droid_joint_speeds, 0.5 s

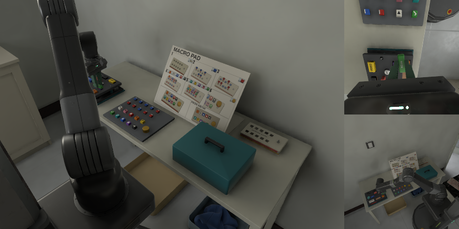R joints -63 58 60 0 62 145, 408 531 106, 0 -1 -100, -99 -14 0, 17. Torso joints 450. Base. Camera -124 -475 759, 57 54 -62, 68 -73 -1

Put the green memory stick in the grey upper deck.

[-0.14, 0.26, -0.50, 0.01, 0.23, 0.34, 1.00, 0.000, 0.000, 0.000, 0.000]
